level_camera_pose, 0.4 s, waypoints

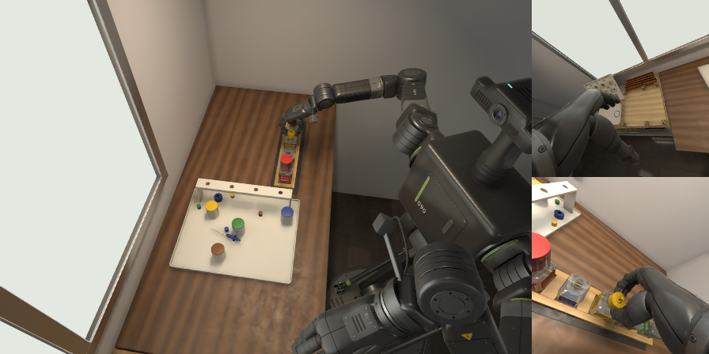R 103 1024 1023, 0 100 0, -97 0 25, 24, tips 15 27 124, 24 66 126, 6 66 125, -10 42 56, -22 42 51. L 105 594 140, 0 100 0, 96 0 28, 96, tips 15 12 123, 21 -106 124, 4 -106 125, -13 -107 122, -28 -104 102. Base. Camera 1154, 0 79 61, 100 0 0
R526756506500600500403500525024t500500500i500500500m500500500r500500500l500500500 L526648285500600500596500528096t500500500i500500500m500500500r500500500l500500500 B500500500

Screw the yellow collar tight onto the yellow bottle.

R526756506500600500403500525010t502517495i498489497m500493498l501499501 L526648285501600500596500528096
